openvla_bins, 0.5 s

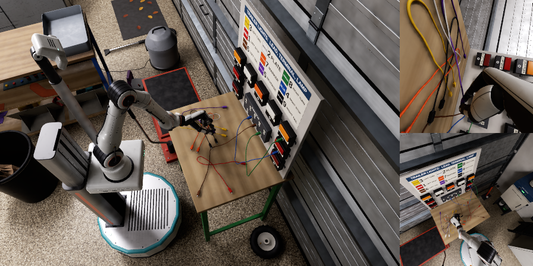R 73 -16 1749, 79 59 17, 48 -76 44, 0, tips 21 51 176, 23 79 178, 9 64 89, -14 61 79, -31 60 72. Base. Camera 1564, -5 -53 -85

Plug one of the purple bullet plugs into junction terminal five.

91 168 68 131 157 176 0 128 128 128 128 128 128 128 128 128 128 128 128 128 128 128 128 128 128
